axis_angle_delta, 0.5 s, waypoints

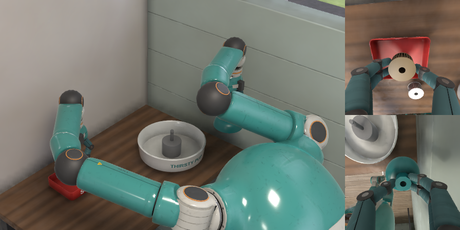R 390 -249 187, 0 -1 -100, 6 -100 1, 23, tips 0 -20 145, 12 20 146, -12 19 146. L 620 213 76, 0 0 -100, 0 -100 0, 46, tips 0 32 145, 12 -31 146, -12 -31 146. Camera -625 1011 1228, 60 -58 -55, -69 -72 2

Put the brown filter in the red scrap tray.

right position: 0.0 0.0 0.0; rotation: 0.02 0.93 0.36 0.2; gripper: 0.8; thumb: 0.0 2.3 -1.0; index: 0.0 -1.9 -0.7; middle: 0.0 -1.7 -0.7
left position: -0.1 0.2 -4.3; gripper: 3.1; thumb: 0.0 -1.3 -0.3; index: 0.0 1.0 -0.2; middle: 0.0 1.1 -0.2
